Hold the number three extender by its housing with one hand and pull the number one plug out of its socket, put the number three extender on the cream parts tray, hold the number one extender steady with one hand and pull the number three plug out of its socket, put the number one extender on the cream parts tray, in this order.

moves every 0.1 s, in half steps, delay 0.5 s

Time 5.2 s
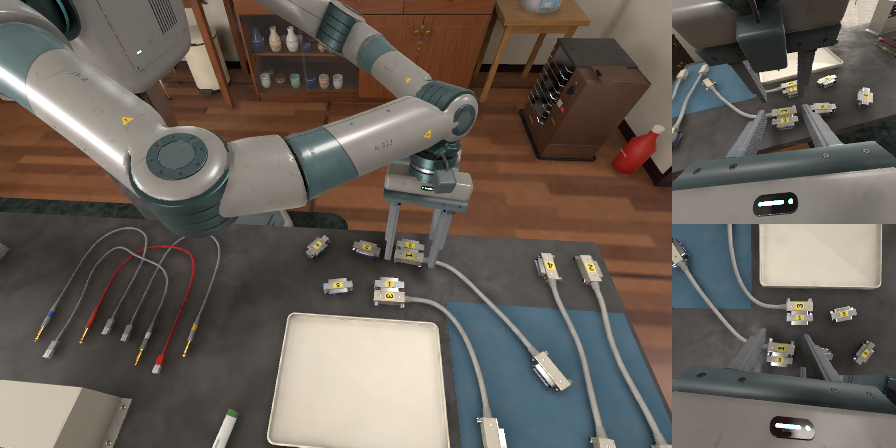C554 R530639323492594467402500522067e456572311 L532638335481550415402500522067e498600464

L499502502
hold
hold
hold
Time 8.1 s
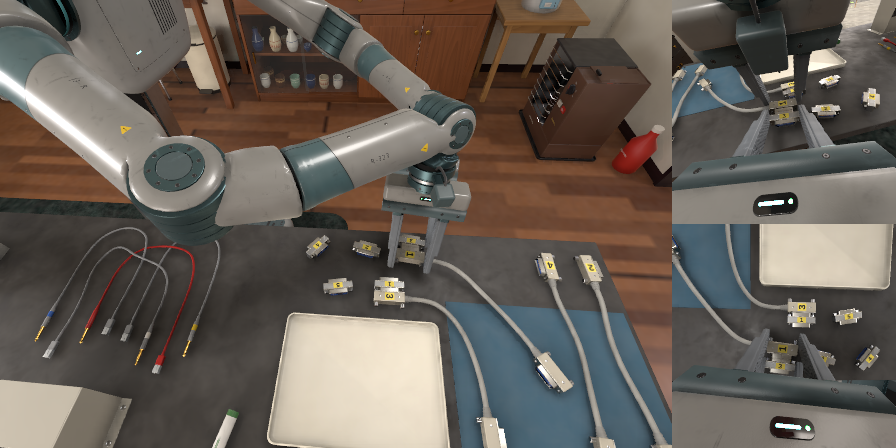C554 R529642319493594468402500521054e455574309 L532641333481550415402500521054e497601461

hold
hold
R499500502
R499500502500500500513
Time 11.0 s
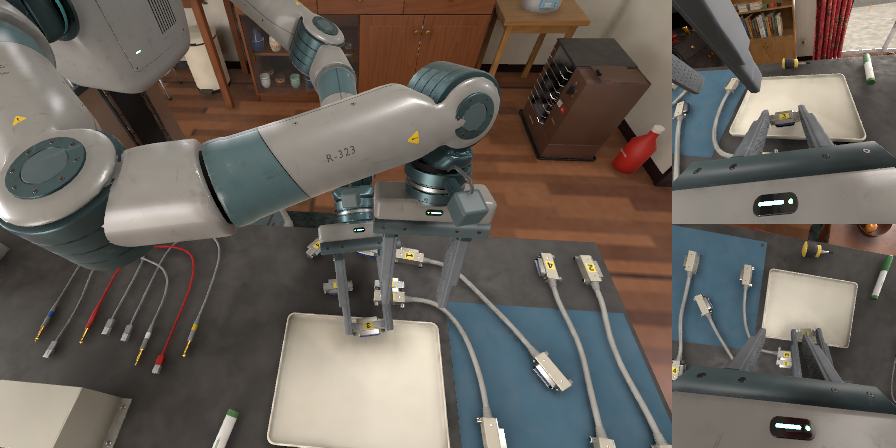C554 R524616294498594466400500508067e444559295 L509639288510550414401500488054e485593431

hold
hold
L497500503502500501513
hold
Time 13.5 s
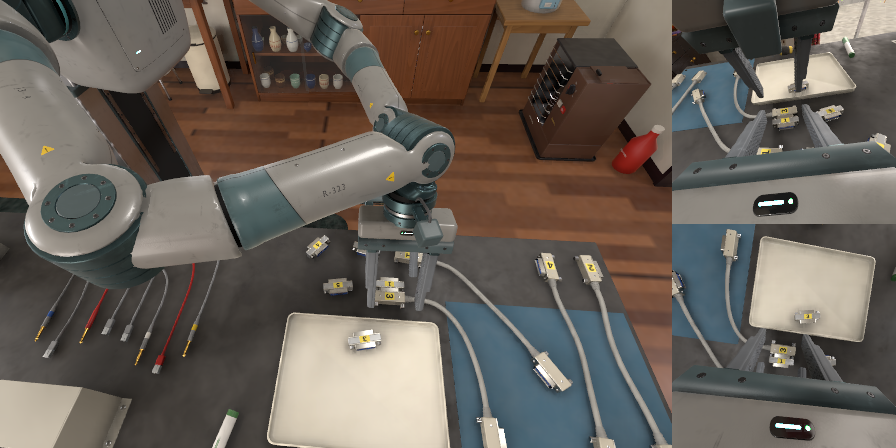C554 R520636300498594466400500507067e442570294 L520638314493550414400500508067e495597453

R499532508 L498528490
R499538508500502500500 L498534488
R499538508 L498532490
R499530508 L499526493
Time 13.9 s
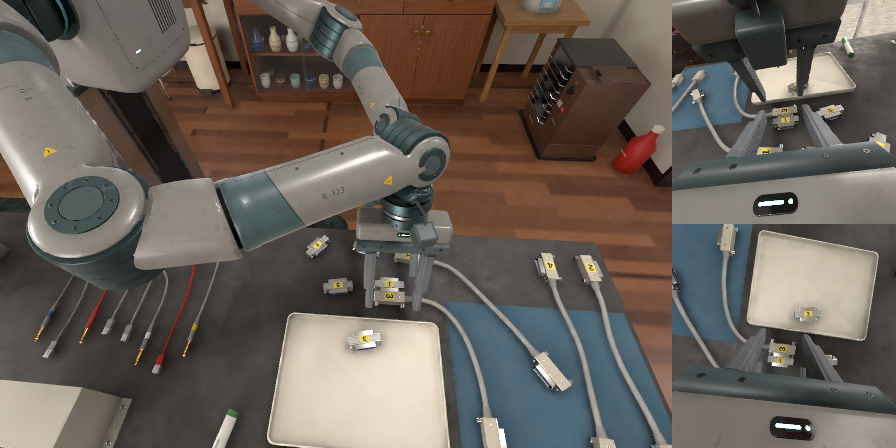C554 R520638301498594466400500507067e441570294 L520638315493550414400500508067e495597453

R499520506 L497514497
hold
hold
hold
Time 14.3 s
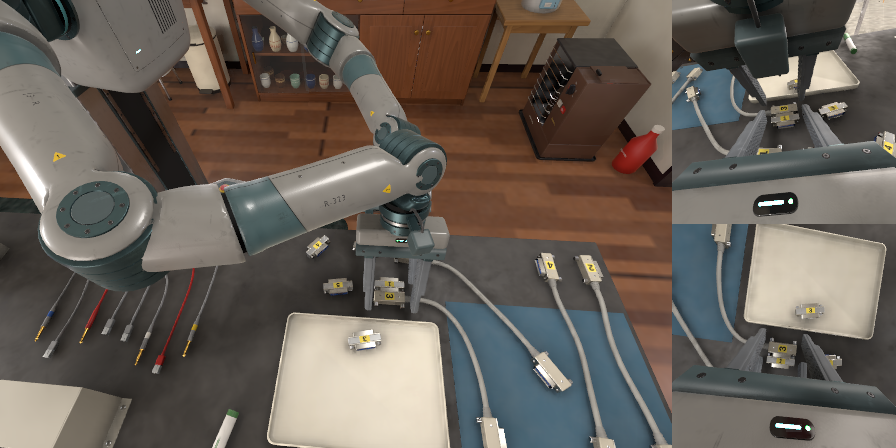C554 R520643302497594466400500508067e442573295 L520642313493550414400500508067e493599450

R499498502498500499460 L499502502500500500460
R497498501498500499460 L499500502500500500460
R497500501500500500460 L497500501500500500460
R499500502500500500490 L497500503500500500490
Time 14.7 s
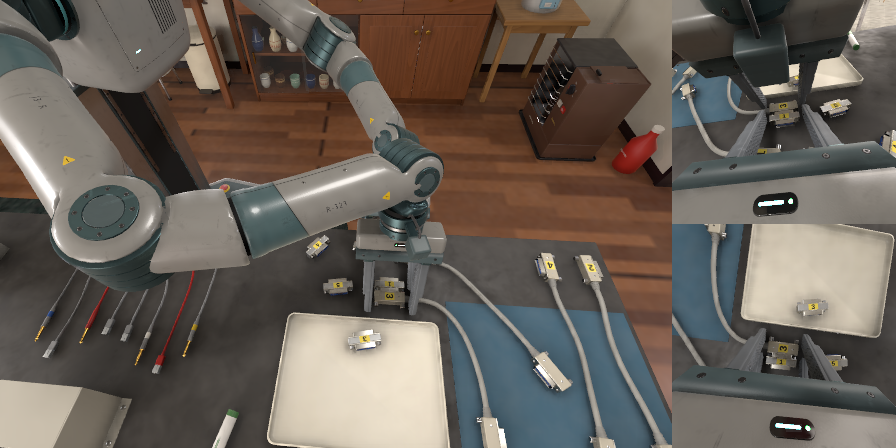C554 R520647303497594466400500508067e442575296 L520645312493550414400500508067e491601448

R498498504500500500490 L498498504500500500490
R499488506500500500490 L499490508500500500490
R500478511 L499480513
R500474509 L498474514
R500476500 L499476513
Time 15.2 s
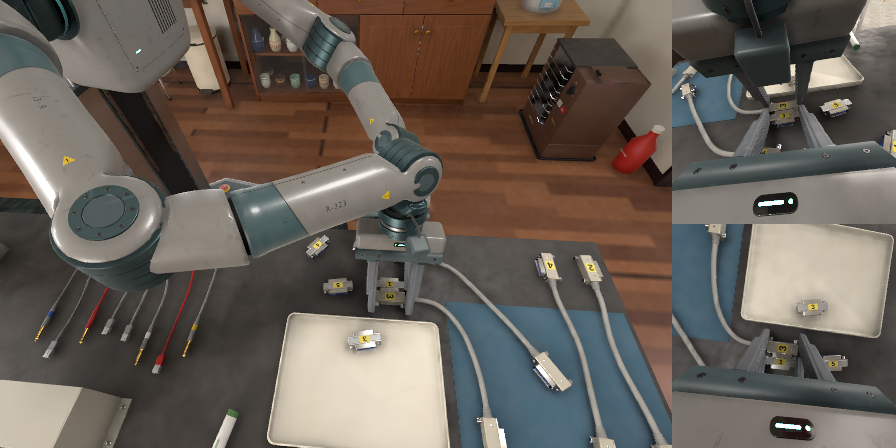C554 R520647302497594466400500508054e442575296 L520645311493550414400500508054e491601447

R497484486 L498484510
R496492470
R495498456
R494502449
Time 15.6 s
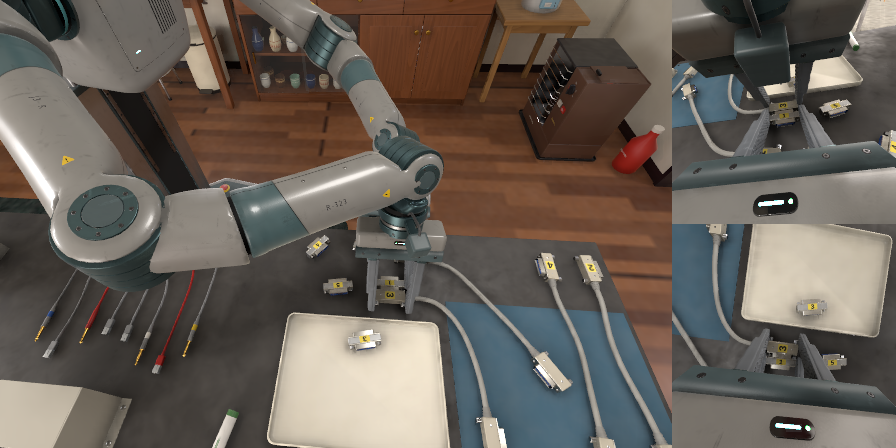C554 R520645303497594466400500508054e442574296 L520644312493550414400500508054e492600449

R496508470 L501502522
R499516502 L501502529
R502522536 L499498522
R501526533 L498500519
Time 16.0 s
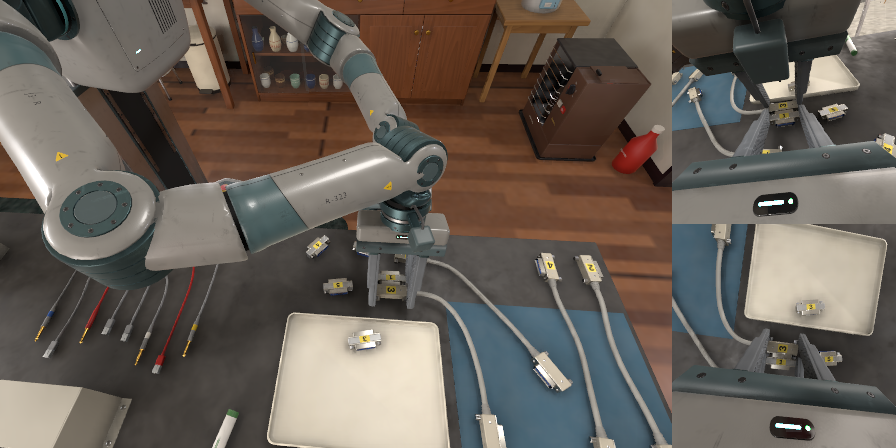C554 R520642303497595468400500507054e442573295 L520640312494550413400500507054e493599450

R498520519
hold
hold
hold
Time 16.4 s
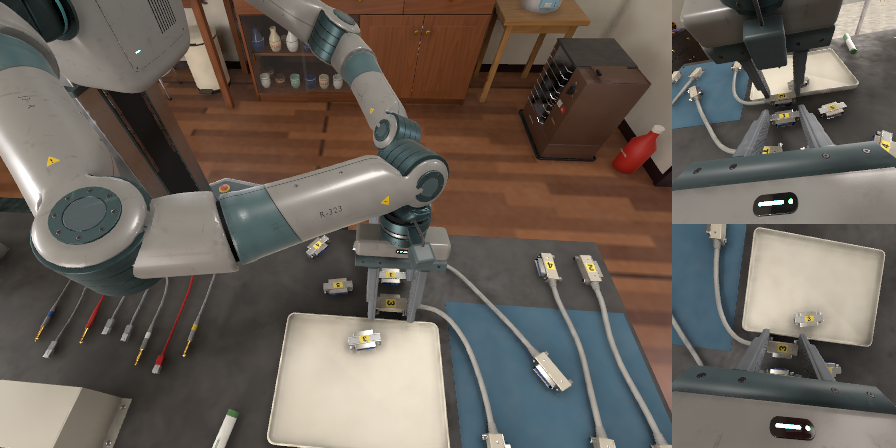C554 R519643299497594466400500508054e441573294 L521640314493551414400500508054e494598452

R499500502500500500513
hold
hold
hold
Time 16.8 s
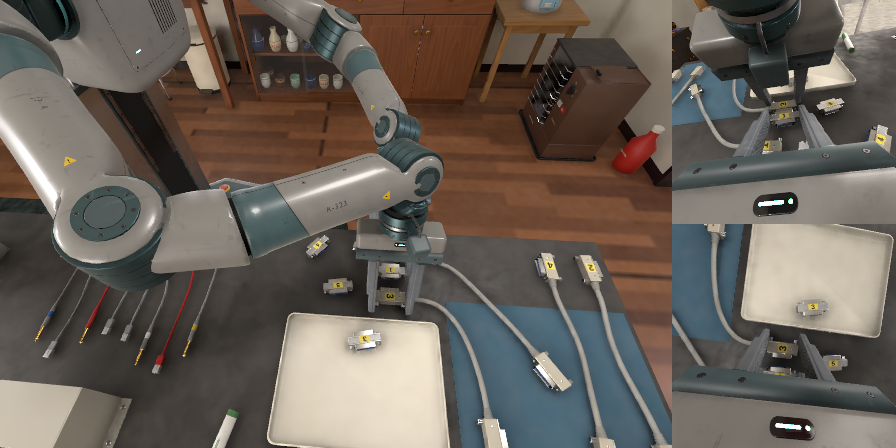C554 R520647302497594466400500508054e442575296 L521640316493551414400500508054e495599454

R497498501 L497498503
R498484499 L496486500
R498464495 L489474495
R497442477 L469470476
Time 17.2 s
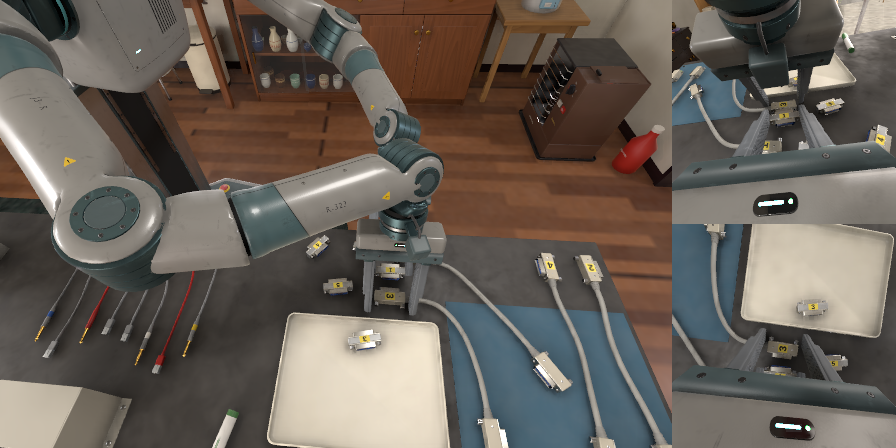C554 R520647302497594466400500508067e442575296 L521640316493550414400500508054e495599454

R493430456e491454481 L446478455
R490436422 L424488434498500499500
R490450398 L415496426
R490464389 L410498421498498499500
R490472393 L408500421
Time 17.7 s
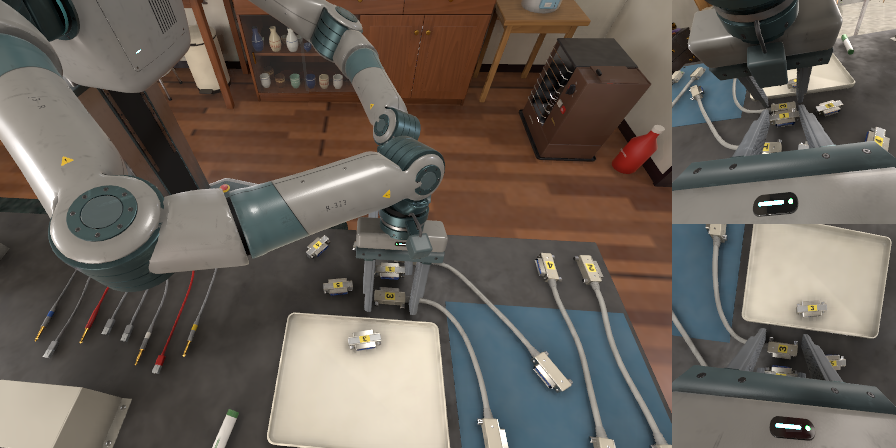C554 R520644302497594466400500508067e442574296 L520639316493550414400500508054e496598454

R491476415 L410500421
R491482440 L414502423
R497490468 L425516437
R497496486 L444534454
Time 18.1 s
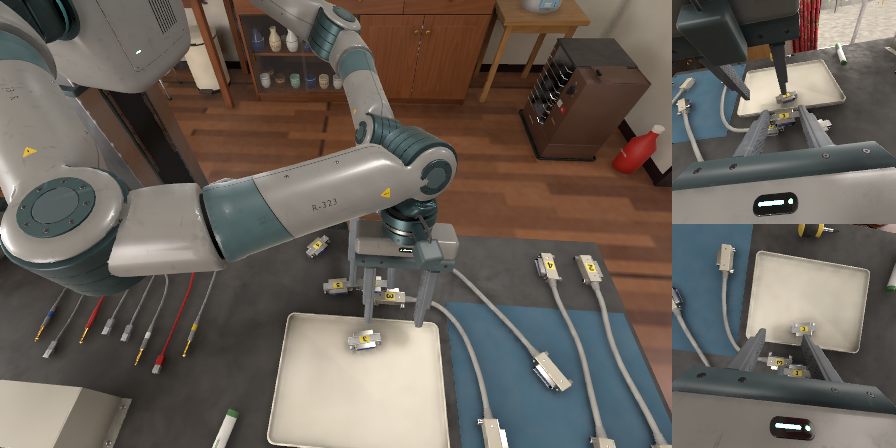C554 R519634291497594466400500508067e438568291 L510636306493550414400500508054e494595447

L467542475
L484540491
L494526499
L497514503
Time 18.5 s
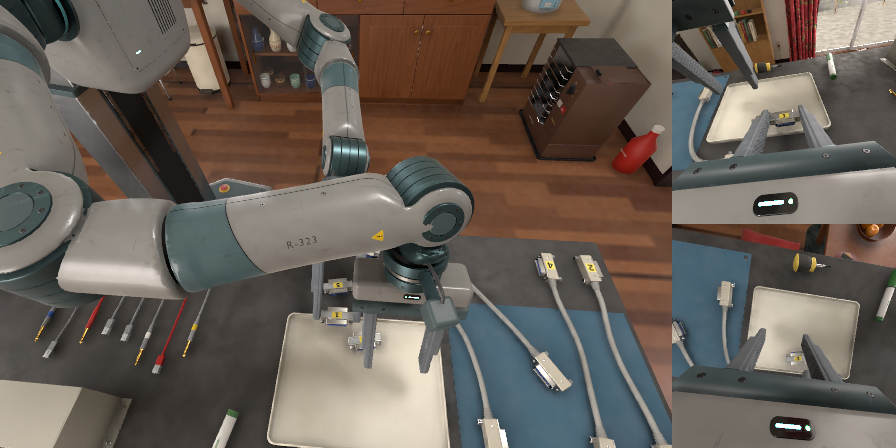C554 R517629275497594466400500508067e435565288 L494636292494550414400500507054e487594435

hold
hold
hold
L498498504500498500513
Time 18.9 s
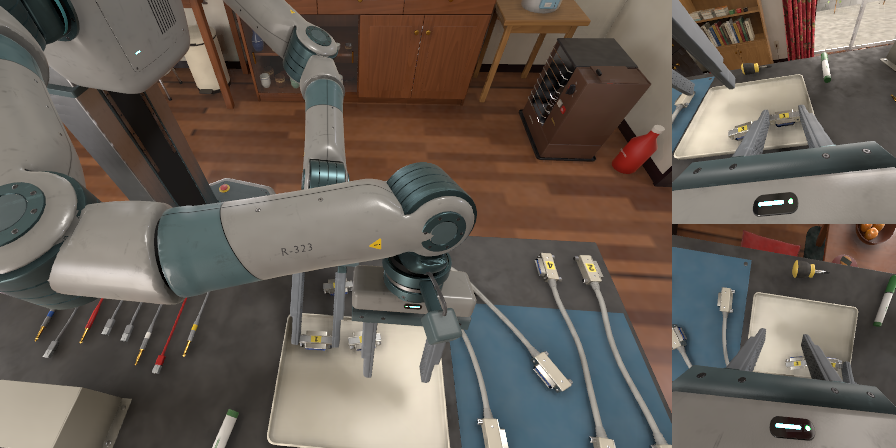C554 R517629272497594466400500508067e434565288 L487642285494550414400500507054e481597428

hold
hold
L498500504
R499494502 L498490504
R499486502 L498474504
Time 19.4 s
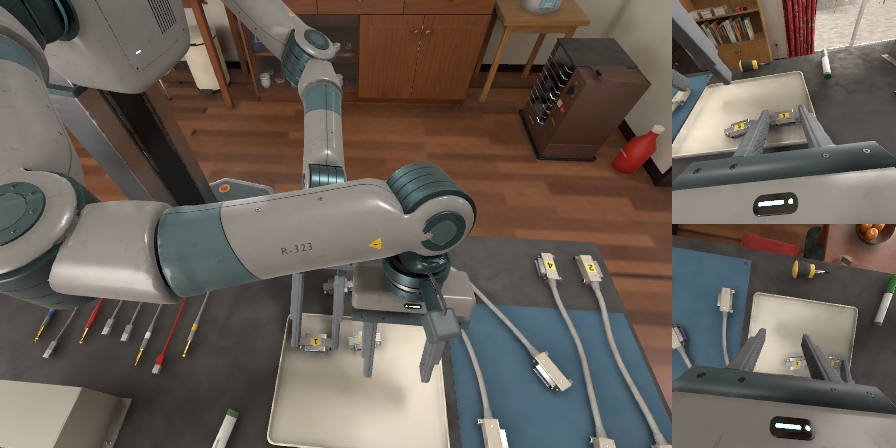C554 R517629272497594466400500508067e434565288 L487644285494550414400500507054e480598427

R498470504 L499448513
R497452503 L499424528
R497440503 L500408546
R497436503 L502402560
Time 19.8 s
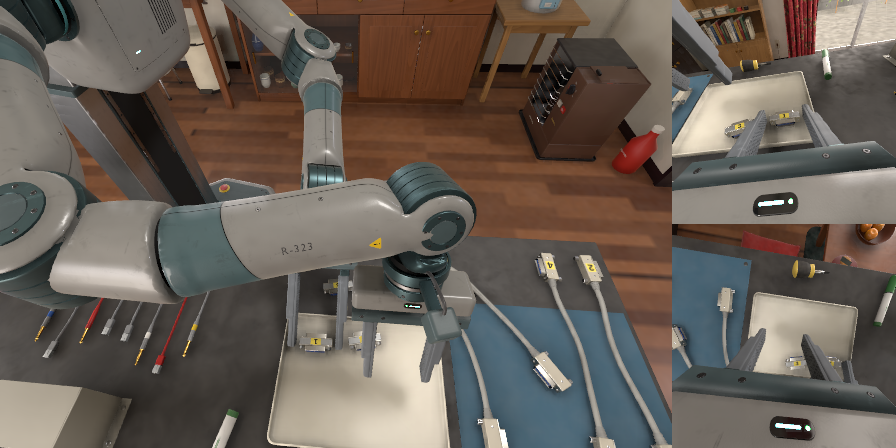C554 R517629272497594466400500508067e434565288 L487644285494550414400500506067e480598427

R498444504 L502414560
R499456502e509468504 L501432548
R499472502e505478504 L499458532
L497478516500502500500
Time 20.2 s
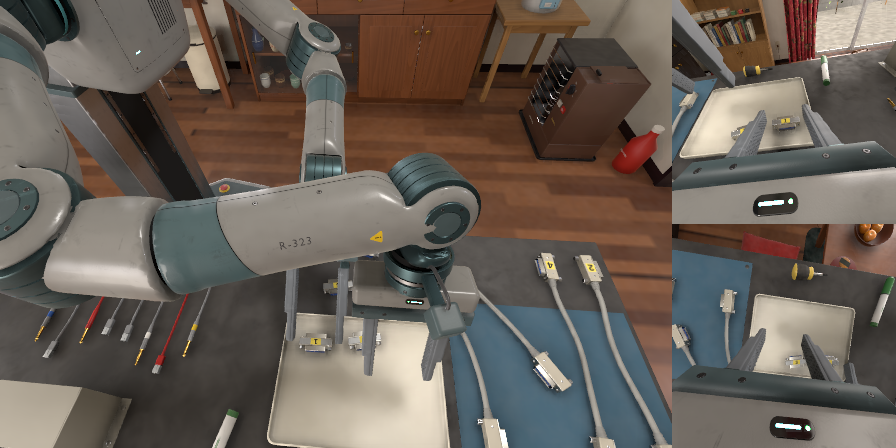C554 R517625273497594466400500508067e434563287 L487637287495550414400500506067e484595430

R497494501 L499492508
hold
hold
hold
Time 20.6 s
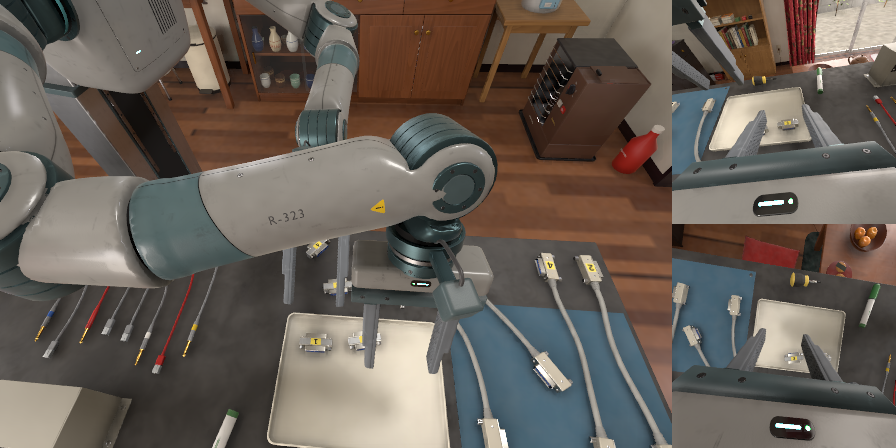C554 R517615273497594466400500508067e434558287 L488622296495550413400500506067e493589440

hold
hold
hold
hold
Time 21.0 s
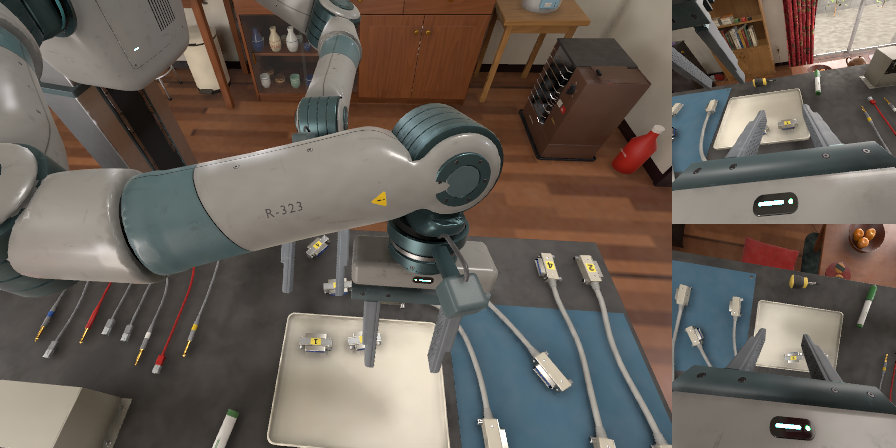C554 R517613272497594466400500508067e434557287 L488619298494550414400500507067e494587442

hold
hold
hold
hold
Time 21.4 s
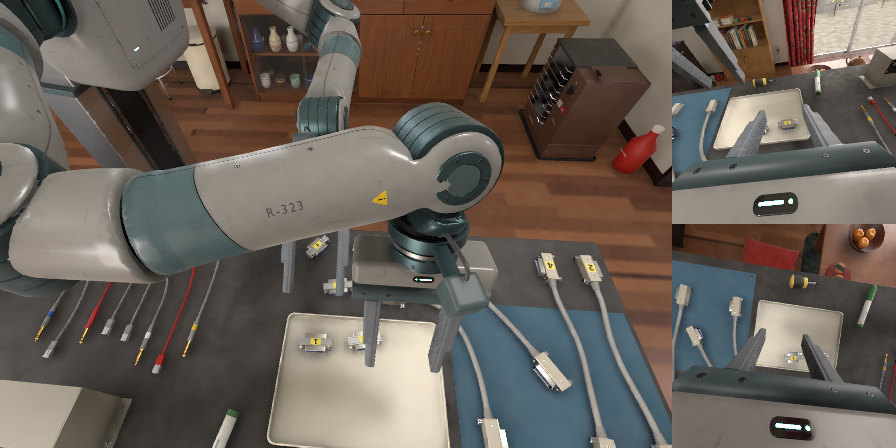C554 R517613273497594466400500508067e434556287 L488619298494550414400500507067e494587442

hold
hold
hold
hold
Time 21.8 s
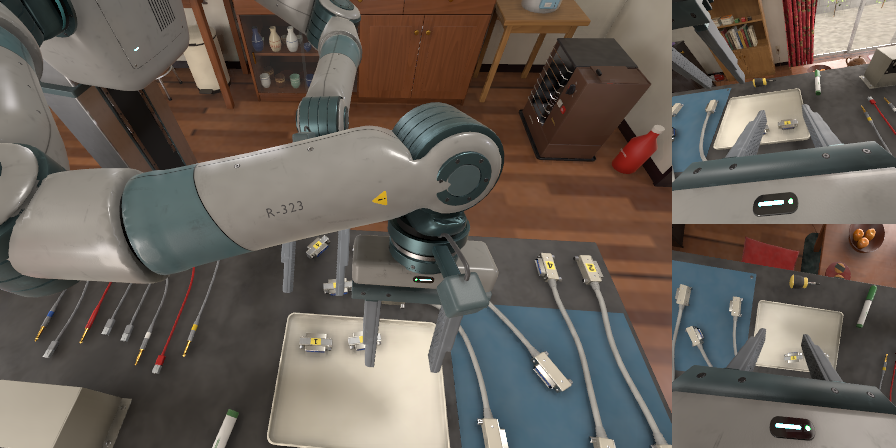C554 R517613272497594466400500508067e434556287 L488619298494550414400500507067e494587442

done
